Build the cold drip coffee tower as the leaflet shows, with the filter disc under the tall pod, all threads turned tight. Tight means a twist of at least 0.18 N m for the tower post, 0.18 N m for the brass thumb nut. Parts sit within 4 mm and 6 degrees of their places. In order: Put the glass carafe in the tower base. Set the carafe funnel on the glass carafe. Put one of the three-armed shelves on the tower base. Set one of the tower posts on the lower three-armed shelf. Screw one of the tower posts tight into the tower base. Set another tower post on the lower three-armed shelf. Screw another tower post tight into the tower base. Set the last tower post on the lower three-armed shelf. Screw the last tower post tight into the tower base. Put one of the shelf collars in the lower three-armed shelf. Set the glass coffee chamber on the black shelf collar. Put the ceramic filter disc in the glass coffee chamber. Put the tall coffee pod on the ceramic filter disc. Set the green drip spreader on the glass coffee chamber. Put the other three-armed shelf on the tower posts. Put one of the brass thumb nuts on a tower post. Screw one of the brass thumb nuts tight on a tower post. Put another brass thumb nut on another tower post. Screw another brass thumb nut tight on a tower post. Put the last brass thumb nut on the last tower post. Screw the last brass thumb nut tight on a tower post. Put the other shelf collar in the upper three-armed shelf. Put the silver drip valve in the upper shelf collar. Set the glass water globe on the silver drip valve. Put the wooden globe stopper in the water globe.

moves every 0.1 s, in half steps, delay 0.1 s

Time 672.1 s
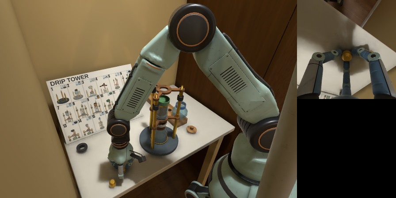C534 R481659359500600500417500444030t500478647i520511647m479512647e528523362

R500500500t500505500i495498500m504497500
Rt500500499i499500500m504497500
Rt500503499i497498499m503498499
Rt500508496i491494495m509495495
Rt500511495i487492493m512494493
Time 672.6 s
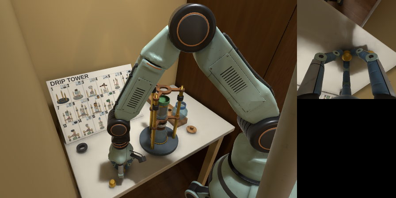C534 R481659359499600500417500444023t500482647i518510647m483510647e528523362

Rm511494494
Rt500509496
R500494500
R502468501500498500500
R505438503500492500500
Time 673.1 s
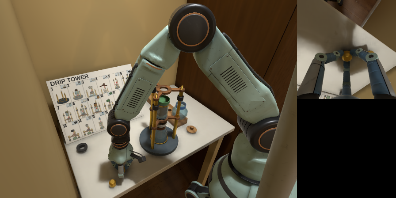C534 R481659359499600500417500444021t500483646i517509647m484510646e528523362

R515410510500480500500
R523392516500466500500t500509496i486493493m511493494
R530386519498456499500t500511495i485492492m512492493
R533388523500450497500t500512495i483492491m514491492
R536388526501446498500i483491491m515491492
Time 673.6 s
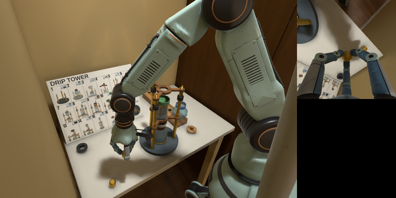C534 R486634362499600500432499426020t500483646i517509646m484510646e546508363

R537390527501446498500
R539390528501444498500t500512494
R539390528500442497500
R542392530500442497500
R546394533501444498500
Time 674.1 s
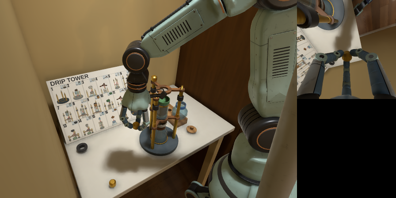C534 R496604369499600500478500402020t500483646i517509646m484510646e572498362

R554400538500446500500
R560412543501448498500
R571426556501452498500
R581446565500458497500
R588470573500466497500
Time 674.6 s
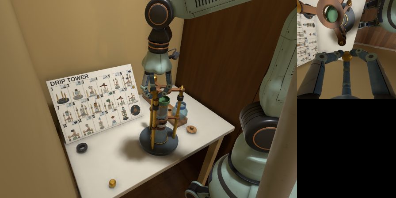C534 R514577382498600499531500405020t500484646i517509646m484510646e597495354

R593488576501472498500
R588502576504478498500
R575510566502482497500
R551522546501488498500
R525528523
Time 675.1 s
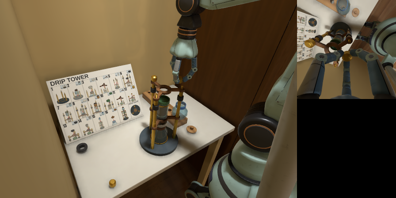C534 R535575400498600499551500414020t500484646i517509646m484510646e599495344

R509520509502498497500
hold
hold
hold
Ri482492491
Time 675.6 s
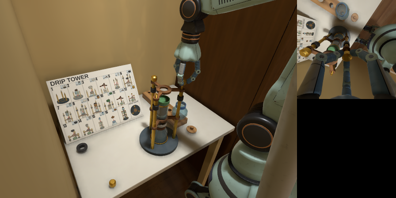C534 R539579403500600500553500415020t500484646i517509646m484510646e598495343

hold
hold
hold
R500502503
R500506503
R500508503
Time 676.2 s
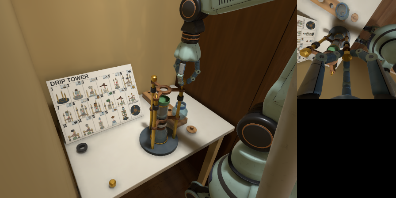C534 R539580403500600500553500415020t500484646i516510646m484510646e597495343

R500510500
R500510500
R500510500
R500510500
R500508500
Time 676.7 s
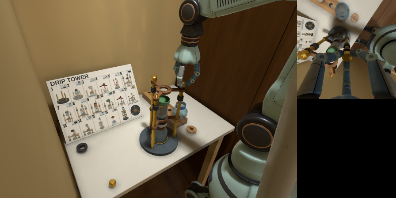C534 R539582404500600500553500415020t500484646i516510646m484510646e597495344

R500508500
R500506500
R500504500
hold
R500500500
Rt500511495i483491491m516491491
hold
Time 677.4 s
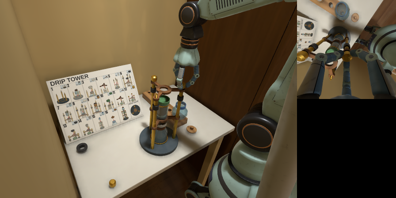C534 R539584404500600500553500415020t500484646i516510646m484510646e596495344

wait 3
R502500501499546502500
R502500501499594502500
R503502500500608500500
R503502500500608500500
R503500500500612500500
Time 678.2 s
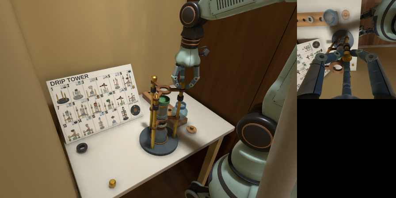C534 R539584404499600500490500401020t500484646i516509646m484510646e597495344

R503500500500610500500
R501502498498612499500
R501502498498610499500
R501500498500610500500
R501500498500610500500
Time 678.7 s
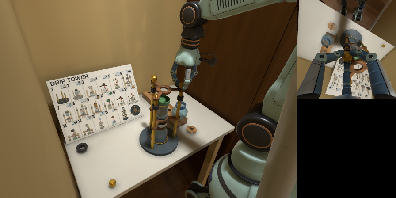C534 R539584403499600500408499460020t500484646i516509646m484510646e597495343

R501502498499610502500
R501500498499610502500
R500500497500608500500
R498502499498608499500
R498500499499612502500
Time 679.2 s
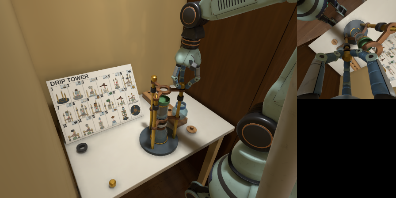C534 R539584403499600500419499559020t500484646i516509646m484510646e597495343

R498500499500610500500
R498502499500612500500
R498502499499610502500
R498500499499610502500
R499500502498608499500
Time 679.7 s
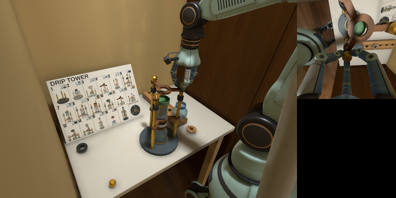C534 R539584403498600500511500599020t500484646i517509646m484510646e597495343

R499500502498612499500m515489491
R499500502500612500500
R499500502500610500500
R499500502500610500500
R499502502500610500500
